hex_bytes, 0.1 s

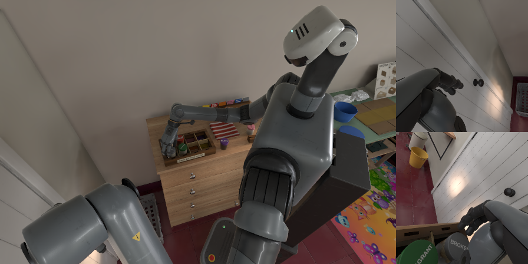R -128 837 680, -5 100 2, -44 0 -90, 57, tips 17 10 124, 27 83 125, 6 84 125, -13 41 67. L -245 463 140, 0 100 0, 89 0 -45, 96, tips 17 13 122, 29 -106 123, 6 -107 125, -18 -107 121. Base. Camera 920, 2 72 70, 100 -2 0

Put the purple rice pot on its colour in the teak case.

83D7C078380080080066A800800800800800800800800800800800800800800800800800800000800800800800800800800800800800800800800800800
